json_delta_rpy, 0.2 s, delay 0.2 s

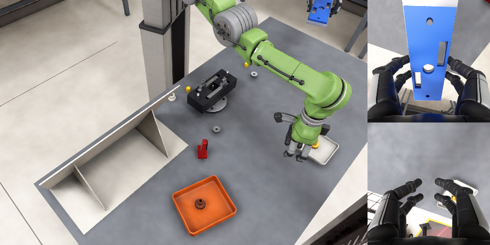R 520 -424 97, 0 0 -100, -12 99 0, 25, tips 18 -21 146, 18 20 147, -18 20 146, -18 -20 146. L 473 239 182, 0 0 -100, -100 0 0, 69, tips 18 42 146, 18 -43 146, -18 -43 146, -18 42 146. Base. Camera 404 -976 828, -25 55 -80, 91 41 1

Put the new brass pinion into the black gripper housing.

{"right": {"position": {"x": 25.8, "y": 35.4, "z": -0.5}}, "left": {"grip": 0.43}}
